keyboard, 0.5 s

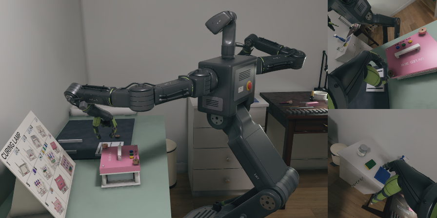R 490 402 2044, -1 100 2, -17 -2 99, 96, tips 15 -12 123, 21 106 124, 4 106 125, -13 107 122, -28 104 102. L -258 518 1232, 0 100 0, -94 0 -35, 35, tips 15 -22 125, 24 -72 125, 6 -72 126, -10 -40 66, -22 -39 60. Base. Camera 661, -1 31 95, 100 2 0

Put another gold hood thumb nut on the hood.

L> d1 w51 q28
